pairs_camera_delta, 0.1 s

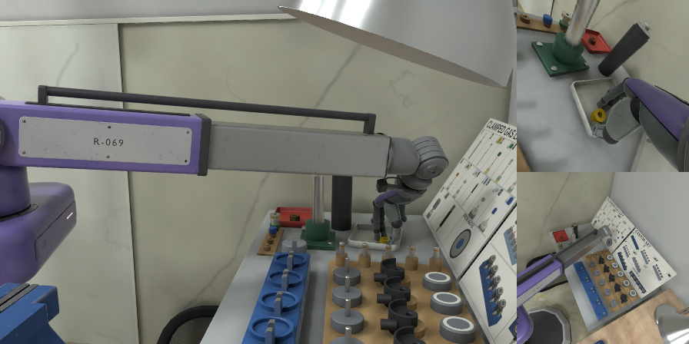R 284 147 1113, 1 98 21, -27 -20 94, 30, tips 15 25 122, 24 70 123, 6 70 123, -9 31 78, -19 32 70. Camera 392, -1 -98 -21

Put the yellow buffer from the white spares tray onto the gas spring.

position x=+0 y=+0 z=+0 grip=-5 thumb thumb_x=+0 thumb_y=+3 thumb_z=+0 index index_x=+0 index_y=-4 index_z=+0 middle middle_x=+0 middle_y=-4 middle_z=+0 ring ring_x=+0 ring_y=+0 ring_z=+0 little little_x=+0 little_y=+0 little_z=+0
